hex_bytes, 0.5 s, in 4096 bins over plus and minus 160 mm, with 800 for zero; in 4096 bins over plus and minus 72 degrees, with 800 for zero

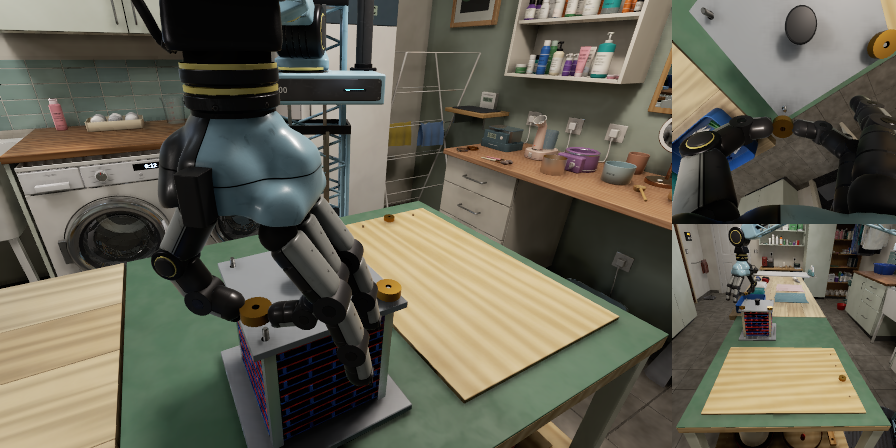R -66 211 242, 0 100 1, 98 0 -21, 22, tips 0 -25 157, 30 94 176, 0 20 159, -30 94 176. Base. Camera 413, 0 44 90, 100 -1 0

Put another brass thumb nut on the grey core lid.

85581386C800800800F44800800800800800800800800800800800800800800800
